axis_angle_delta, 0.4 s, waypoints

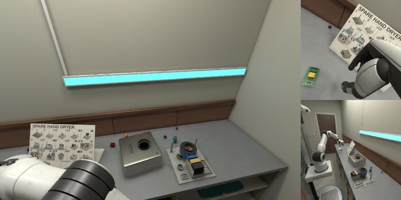R 501 642 165, 2 14 -99, 100 -4 1, 23, tips 21 36 177, 22 97 178, 9 62 105, -14 57 94, -30 55 85. Base. Camera 30 138 776, 86 -21 -47, -24 -97 0

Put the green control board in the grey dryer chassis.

position: 0.5 8.9 -3.7; rotation: 0.15 -0.21 0.97 9.1; gripper: 2.3; thumb: 0.0 0.0 -0.1; index: -0.1 0.0 0.0; middle: 0.0 0.0 0.0; ring: 0.0 0.0 0.0; little: 0.0 0.0 0.0
base: 0.0 0.0 0.0
